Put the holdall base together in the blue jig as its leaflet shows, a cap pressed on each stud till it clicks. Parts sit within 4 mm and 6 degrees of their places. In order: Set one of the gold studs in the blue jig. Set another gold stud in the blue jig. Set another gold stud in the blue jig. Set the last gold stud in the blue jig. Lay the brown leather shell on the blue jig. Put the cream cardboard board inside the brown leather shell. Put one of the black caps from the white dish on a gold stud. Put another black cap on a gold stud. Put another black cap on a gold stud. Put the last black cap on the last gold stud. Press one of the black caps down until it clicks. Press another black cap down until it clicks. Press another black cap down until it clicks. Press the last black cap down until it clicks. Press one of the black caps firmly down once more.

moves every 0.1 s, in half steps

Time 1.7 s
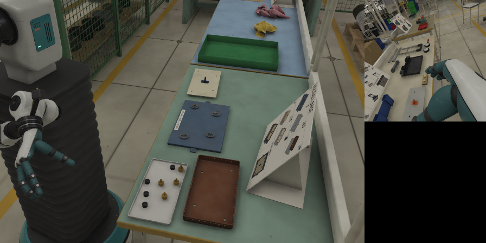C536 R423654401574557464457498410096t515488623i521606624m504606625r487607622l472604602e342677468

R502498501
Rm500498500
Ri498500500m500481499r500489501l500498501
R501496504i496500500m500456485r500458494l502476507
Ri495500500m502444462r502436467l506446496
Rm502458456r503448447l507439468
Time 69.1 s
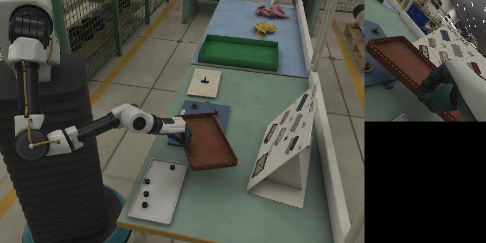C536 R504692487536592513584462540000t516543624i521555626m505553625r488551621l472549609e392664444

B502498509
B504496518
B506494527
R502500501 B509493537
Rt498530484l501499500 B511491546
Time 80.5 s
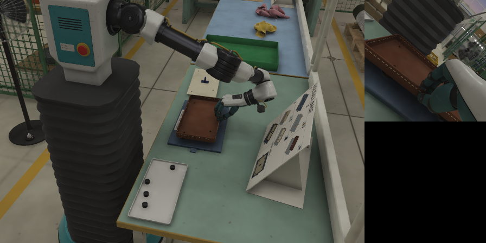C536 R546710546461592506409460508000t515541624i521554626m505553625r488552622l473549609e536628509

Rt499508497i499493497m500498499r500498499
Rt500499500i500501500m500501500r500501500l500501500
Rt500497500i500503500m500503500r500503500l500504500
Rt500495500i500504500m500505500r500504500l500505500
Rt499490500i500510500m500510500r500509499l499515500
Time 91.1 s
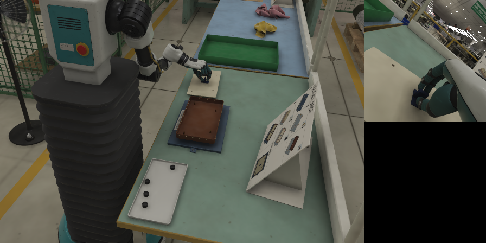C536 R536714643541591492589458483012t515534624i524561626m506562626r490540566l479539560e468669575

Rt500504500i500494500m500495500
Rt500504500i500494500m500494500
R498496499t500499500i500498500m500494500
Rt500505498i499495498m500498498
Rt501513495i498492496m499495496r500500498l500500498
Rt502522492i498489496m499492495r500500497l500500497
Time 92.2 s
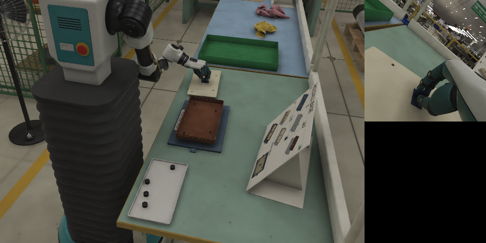C536 R536714643541591492589458483003t515537624i524556626m506556625r490540561l479540555e468668575

hold
R498484499501498503500r500501497l500500498
R498462499501498507500
R501440498503498513500
R501428498503498515500r500501498l500501499
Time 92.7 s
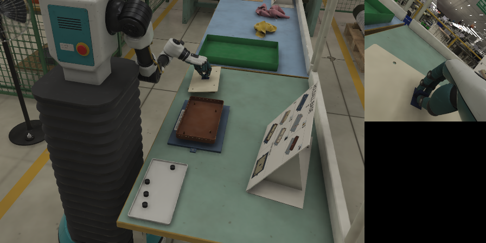C536 R536707643536593494592464483003t515537624i524554625m506555625r490541558l479540553e468669574

R501430498503498515500
R501434498503498513500
R501448498502498510500i498490496m500492496r499501499l500501499
hold
R496490498
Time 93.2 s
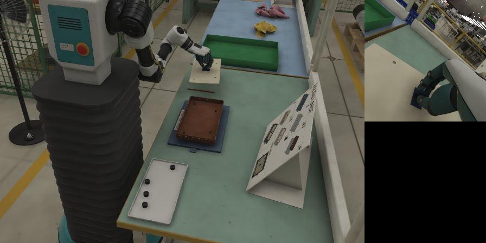C536 R536696643528596496595472484003t515537624i524554625m506555625r490542556l478541551e470669574

hold
hold
B498501497
B493505488
B486512475
B479518461
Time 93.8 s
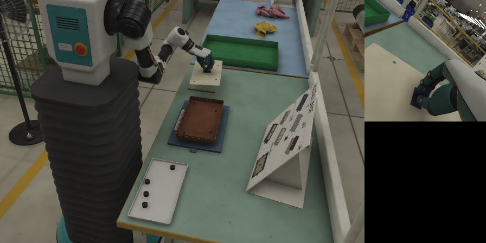C536 R537697637527596494594472481003t515537624i524554625m506555625r490542556l478541551e468669570

B472524450
B466529439
B462533431
Rt503521491r500501500 B460535426
B458537422
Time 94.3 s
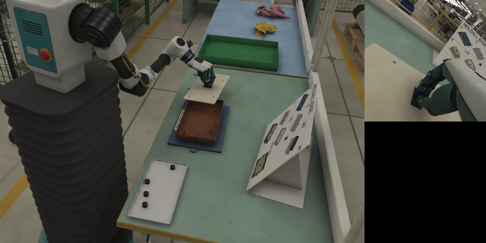C536 R535696594526596489587472460003t515537624i524554625m506555625r490542556l478541551e453669546

B459537422
B460536425
B462534429
B466530437
B471525447
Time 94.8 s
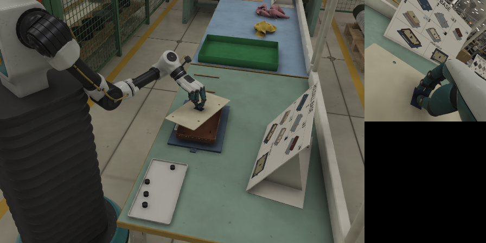C536 R521696548522596483574472438003t515537624i524554625m506555625r490543556l478541551e430669522

B476520457
B483514469
B491507483
hold
hold
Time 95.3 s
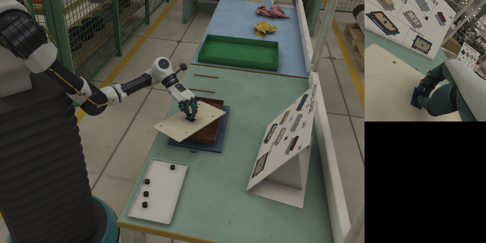C536 R513696531520596480567472432003t515537624i524554625m506555625r490543556l478541551e421669515

hold
hold
hold
hold
hold
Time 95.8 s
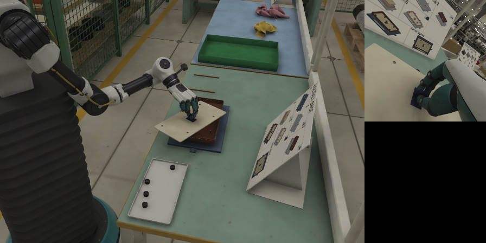C536 R514696532520596480567472432003t515537624i524554625m506555625r490543556l478541551e420669515

hold
hold
hold
hold
R504496512500490500500
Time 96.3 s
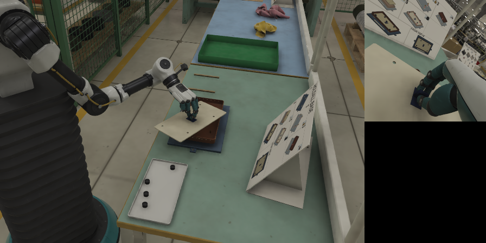C536 R514696532520596480567472432003t515537624i524554625m506555625r490543556l478541551e421669515

R512496524502480502500t504521492m499493497
R520496535502470502500
R525496541502466502500
R527496544502464502500
R529496544504462501500
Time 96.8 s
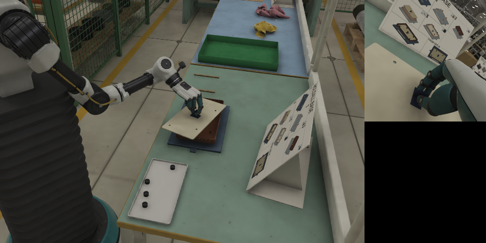C536 R519697540522597486582474448003t515537624i524554625m506555625r490543556l478541551e421668516

R527496544504462501500
R527496542504464501500
R522496537502468502500
R516496528502476502500
R508496515502486500500
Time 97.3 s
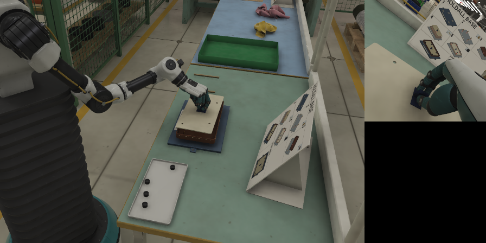C536 R526697550523597495593477472003t515537624i524554625m506555625r490543556l478541551e424667517

R501494506502494500500
hold
hold
hold
hold
R500512500498500500500
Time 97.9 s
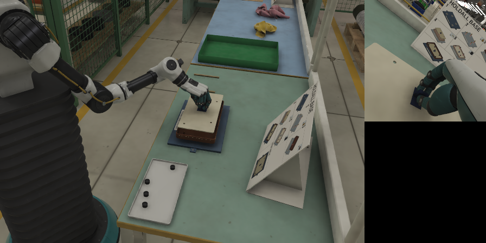C536 R526697550523597496594477474003t515537624i524554625m506555625r490543556l478541551e424667516

R500526500496498501500
R498536500
R498532502
R496528501
R498518500
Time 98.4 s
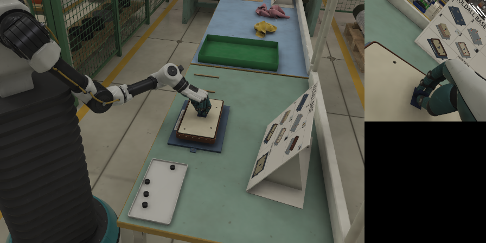C536 R527704551522597494594477476003t515537624i524554625m506555625r490543556l478541551e424667516

R498514500
R498510500
R496508501
R496508501t502517494i498492497m500495498
Rt501506498i499497499m500498499
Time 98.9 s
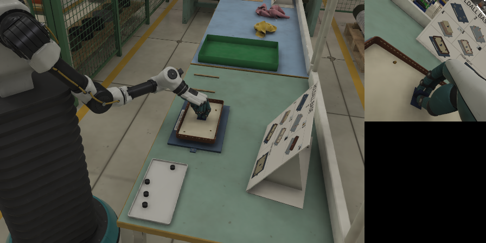C536 R526709550522597495594477475003t515537624i524554625m506556625r490543556l478541551e424667516

Rt500499500i500501500m500501500
Rt500497500i500503500m500503500
R498496500t500495500i500505500m500505500
Rt500492500i500511500m500509500r500498503l500500503
Rt500494500i500508500m500507500r500497504l500499503
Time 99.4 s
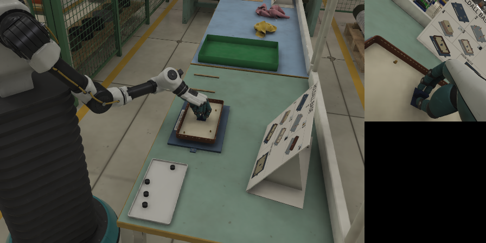C536 R526709551522597495594477476015t515531624i524560625m506561625r490543557l478541552e424667516

Rt500497500r500499505l501498506
Rr500499503
Rl500500503
Rr500500502l500500502
Rr500500502
hold
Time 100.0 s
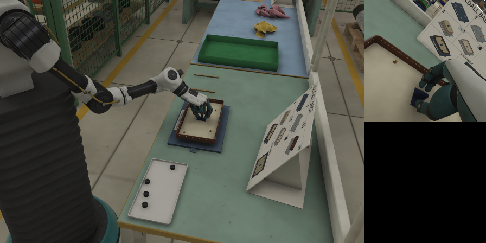C536 R526709550522597495594477475022t515528624i524565625m506565625r490540563l478540558e424667516

Rr500500502l501500501
Rr500500502
Rr500500502
R496478499498500500500
R495448493496498503500r500500501
R489430481491492506500
R482436464481484509500
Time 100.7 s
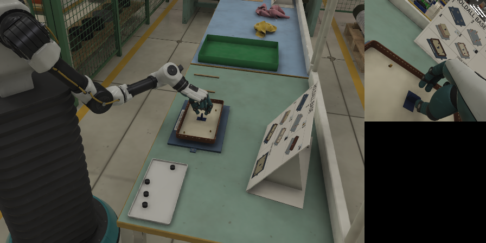C536 R526702549521597493595478478022t515528624i524565625m506565625r490540566l479540559e424667515

R477454455476480512500
R479466457476482512500
R485476470483486509500
hold
hold
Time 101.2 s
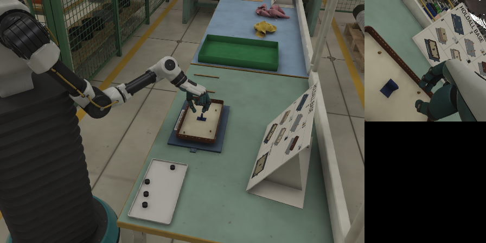C536 R522695540515597480598483493022t515528624i524565625m506565625r490540566l479540559e423669511

hold
hold
R496496501t500496501i500506502m500496498
Rt500484502i498519502m499485486
Rt500470501i496530501m499477467
Rt500466498i492532497m501483457
